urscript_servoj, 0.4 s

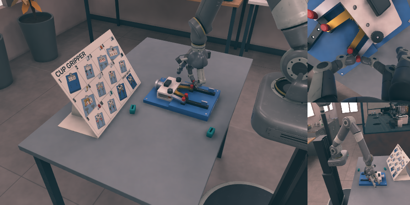R joints 18 32 -11 123 6 30 -1, 446 -207 58, 0 0 -100, 70 -72 0, 11, tips 0 -20 158, 30 110 168, 0 15 160, -30 111 168. Torso joints 831. Base. Camera 183 821 750, 33 -72 -61, -91 -42 0
servoj([0.3145, 0.5612, -0.1970, 2.1554, 0.1032, 0.5149, -0.0241])
rq_move(236)
set_thumb([0.000, -0.020, 0.158])
set_index([0.030, 0.110, 0.168])
set_middle([0.000, 0.015, 0.160])
set_ring([-0.030, 0.111, 0.168])
set_torso([0.831])
set_base([0.000, 0.000, 0.0000])

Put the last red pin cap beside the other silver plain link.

servoj([0.3142, 0.5602, -0.1972, 2.1561, 0.1030, 0.5143, -0.0240])
rq_move(232)
set_thumb([0.000, -0.022, 0.158])
set_middle([0.000, 0.017, 0.160])
set_base([0.000, 0.000, 0.0001])
